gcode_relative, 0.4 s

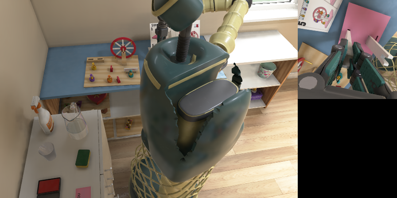R 647 -374 233, 1 0 -100, -98 18 -1, 11. Base. Camera -452 505 1230, 53 -38 -76, -56 -83 3

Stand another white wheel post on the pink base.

G91 G1 X-0.4 Y-0.9 Z-1.9 A0.2 B-0.1 C0.3 S0.0
